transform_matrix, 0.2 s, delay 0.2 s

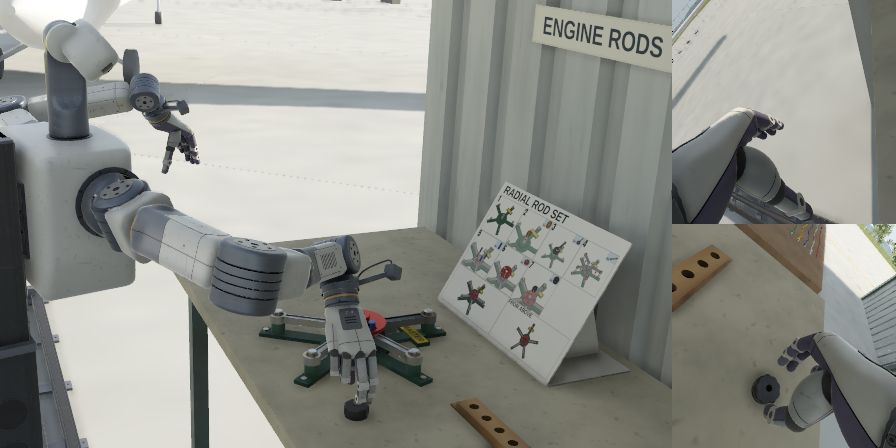R 353 -499 54, -1 0 -100, -30 -95 0, 53, tips 15 13 124, 23 81 125, 6 81 125, -10 40 66, -22 39 60. L 469 451 202, 0 0 -100, -91 -42 0, 96, tips 15 12 123, 21 -106 124, 4 -106 125, -13 -107 122, -28 -104 102. Base. Camera -450 -1586 796, 54 78 -32, 83 -56 3
right matrix: 0.954 -0.299 -0.005 0.353 -0.299 -0.954 0.001 -0.499 -0.005 0.000 -1.000 0.054; gripper: 0.053; thumb: 0.015 0.013 0.124; index: 0.023 0.081 0.125; middle: 0.006 0.081 0.125; ring: -0.010 0.040 0.066; little: -0.022 0.039 0.060
left matrix: 0.423 -0.906 0.003 0.469 -0.906 -0.423 -0.004 0.451 0.005 -0.001 -1.000 0.202; gripper: 0.096; thumb: 0.015 0.012 0.123; index: 0.021 -0.106 0.124; middle: 0.004 -0.106 0.125; ring: -0.013 -0.107 0.122; little: -0.028 -0.104 0.102
base: 0.000 0.000 0.000

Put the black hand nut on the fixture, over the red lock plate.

right matrix: 0.954 -0.298 0.006 0.354 -0.298 -0.954 0.004 -0.498 0.004 -0.006 -1.000 0.018; gripper: 0.044; thumb: 0.015 0.018 0.124; index: 0.023 0.076 0.125; middle: 0.006 0.076 0.125; ring: -0.010 0.040 0.065; little: -0.021 0.039 0.059
left matrix: 0.423 -0.906 0.003 0.470 -0.906 -0.423 -0.004 0.451 0.004 -0.001 -1.000 0.202
